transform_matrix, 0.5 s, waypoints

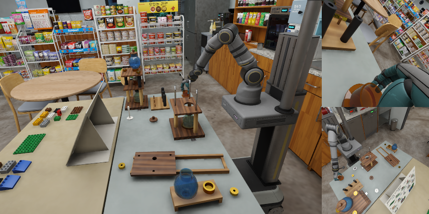R 365 -317 62, 0 0 -100, 48 -88 0, 44, tips 13 7 104, 18 64 105, 3 64 105. Base. Camera 650 969 615, -6 -89 -46, -99 10 -5
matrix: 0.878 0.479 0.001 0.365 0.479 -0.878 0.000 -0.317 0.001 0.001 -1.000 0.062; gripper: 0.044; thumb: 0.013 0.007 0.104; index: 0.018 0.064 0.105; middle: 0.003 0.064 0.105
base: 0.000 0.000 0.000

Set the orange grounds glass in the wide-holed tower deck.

matrix: 0.836 0.549 0.001 0.369 0.549 -0.836 0.000 -0.290 0.000 0.001 -1.000 0.119; gripper: 0.029; thumb: 0.013 0.019 0.104; index: 0.018 0.056 0.104; middle: 0.003 0.058 0.104
